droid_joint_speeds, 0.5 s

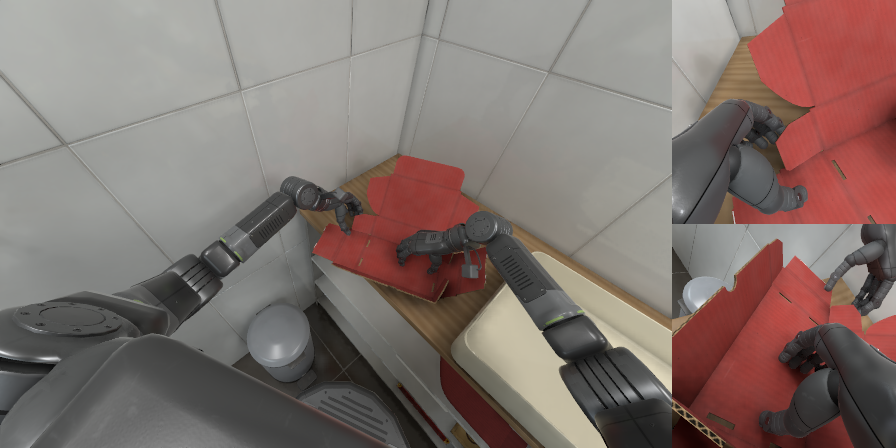R joints 47 17 -53 65 76 -68 -61, 493 -33 817, 1 0 -100, 1 100 0, 60, tips 15 8 125, 21 83 126, 4 84 125, -13 85 122, -27 87 110. L joints 29 29 -27 81 52 -54 18, 551 172 846, -4 -46 -89, -100 10 -1, 61, tips 15 -10 124, 21 -86 125, 4 -84 125, -12 -85 122, -27 -87 109. Torso joints 361. Base. Head 22 50. Camera 63 30 1449, 59 24 -77, 38 -93 0

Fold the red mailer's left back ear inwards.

[0.00, 0.00, 0.00, 0.00, 0.00, 0.00, 0.00, 0.53, -0.001, -0.002, 0.000, 0.001, 0.002, 0.000, 0.000, 0.000, 0.000, 0.000, 0.000, 0.000, 0.000, 0.000, 0.000, -0.09, -0.12, -0.08, 0.31, -0.34, -0.11, 0.37, 0.38, 0.000, 0.000, 0.000, 0.000, 0.000, 0.000, 0.000, 0.000, 0.000, 0.000, 0.000, 0.000, 0.000, 0.000, 0.000, 0.000, 0.000, 0.000, 0.000, 0.00, 0.00]
